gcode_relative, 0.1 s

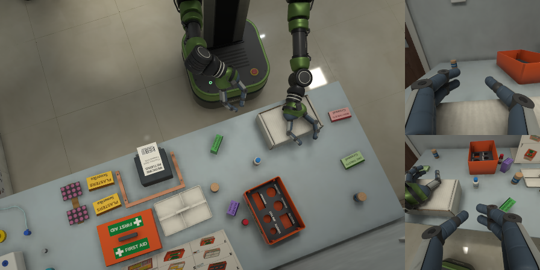R 557 -158 960, 72 20 -67, 27 -96 0, 14, tips 0 -16 146, 12 15 147, -12 15 147. L 731 73 892, 99 11 -6, 10 -98 -16, 45, tips 0 32 146, 12 -30 146, -12 -30 147. Base. Camera 978 -407 2238, -26 7 -96, 26 97 0

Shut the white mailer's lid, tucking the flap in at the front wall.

T1 G91 G1 X7.6 Y-13.9 Z0.7 A-2.7 B-2.3 C0.1 S24.8
T1 M100 (thumb) 0.0 -8.1 0.0
T1 M100 (index) 0.0 7.6 -0.2
T1 M100 (middle) 0.0 7.6 -0.1
T2 G91 G1 X-0.3 Y-1.1 Z11.1 A0.1 B0.3 C-0.5 S37.9
T2 M100 (thumb) 0.0 -4.7 -0.1
T2 M100 (index) 0.0 5.3 -0.1
T2 M100 (middle) 0.0 5.6 0.0
